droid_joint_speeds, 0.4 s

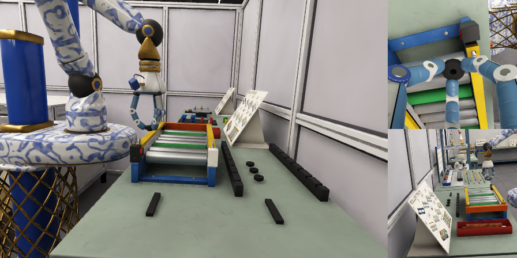R joints 108 31 91 128 -38 58 -132, 337 -176 164, 2 -1 -100, -73 68 -2, 24, tips 0 -19 146, 19 10 146, -16 9 146. Torso joints 570. Base. Camera 487 -838 286, -3 98 -19, 100 4 4

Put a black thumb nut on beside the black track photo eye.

[0.37, 0.06, 0.30, 0.21, -0.06, 0.02, -0.24, 0.94, 0.000, -0.007, 0.003, 0.008, 0.005, 0.002, -0.005, 0.003, 0.003, 0.000, 0.000, 0.000, 0.000]
